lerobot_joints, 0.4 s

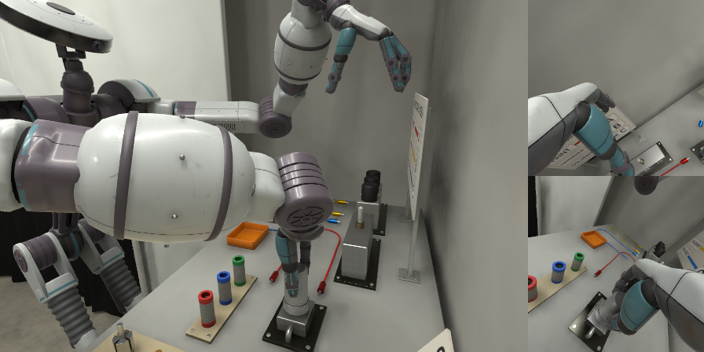R joints 121 32 -109 82 -46 58 108, 747 -27 977, 0 1 -100, -27 96 1, 42, tips 21 27 153, 30 90 155, 5 88 154. L joints 107 32 -39 90 51 -109 34, 819 205 1333, 0 0 -100, -100 0 0, 119, tips 22 14 152, 30 -130 154, 6 -130 154. Torso joints 464. Base. Camera 940 -489 1334, -46 84 -29, 88 47 -4
{"right_j1.pos": 121.4, "right_j2.pos": 31.7, "right_j3.pos": -109.0, "right_j4.pos": 82.3, "right_j5.pos": -45.7, "right_j6.pos": 58.5, "right_j7.pos": 108.4, "right_grip.pos": 35, "right_thumb_x.pos": 21.4, "right_thumb_y.pos": 26.7, "right_thumb_z.pos": 153.2, "right_index_x.pos": 30.1, "right_index_y.pos": 90.3, "right_index_z.pos": 154.6, "right_middle_x.pos": 5.5, "right_middle_y.pos": 88.0, "right_middle_z.pos": 154.2, "left_j1.pos": 107.2, "left_j2.pos": 31.7, "left_j3.pos": -39.0, "left_j4.pos": 90.2, "left_j5.pos": 50.9, "left_j6.pos": -108.9, "left_j7.pos": 34.5, "left_grip.pos": 100, "left_thumb_x.pos": 21.5, "left_thumb_y.pos": 13.6, "left_thumb_z.pos": 151.9, "left_index_x.pos": 29.9, "left_index_y.pos": -129.6, "left_index_z.pos": 153.6, "left_middle_x.pos": 5.8, "left_middle_y.pos": -130.1, "left_middle_z.pos": 154.5, "t1.pos": 463.5, "forward.pos": 0.0, "left.pos": 0.0, "turn_left.pos": 0.0}

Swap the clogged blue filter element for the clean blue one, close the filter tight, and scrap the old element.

{"right_j1.pos": 118.1, "right_j2.pos": 24.3, "right_j3.pos": -105.0, "right_j4.pos": 70.8, "right_j5.pos": -44.9, "right_j6.pos": 80.6, "right_j7.pos": 82.2, "right_grip.pos": 20, "right_thumb_x.pos": 23.6, "right_thumb_y.pos": 50.7, "right_thumb_z.pos": 147.3, "right_index_x.pos": 29.6, "right_index_y.pos": 72.2, "right_index_z.pos": 150.9, "right_middle_x.pos": 6.4, "right_middle_y.pos": 80.0, "right_middle_z.pos": 152.1, "left_j1.pos": 107.1, "left_j2.pos": 31.7, "left_j3.pos": -39.0, "left_j4.pos": 90.2, "left_j5.pos": 50.9, "left_j6.pos": -108.9, "left_j7.pos": 34.4, "left_grip.pos": 100, "left_thumb_x.pos": 21.5, "left_thumb_y.pos": 13.6, "left_thumb_z.pos": 151.9, "left_index_x.pos": 29.9, "left_index_y.pos": -129.6, "left_index_z.pos": 153.6, "left_middle_x.pos": 5.8, "left_middle_y.pos": -130.1, "left_middle_z.pos": 154.5, "t1.pos": 463.5, "forward.pos": -0.2, "left.pos": 0.0, "turn_left.pos": 0.0}
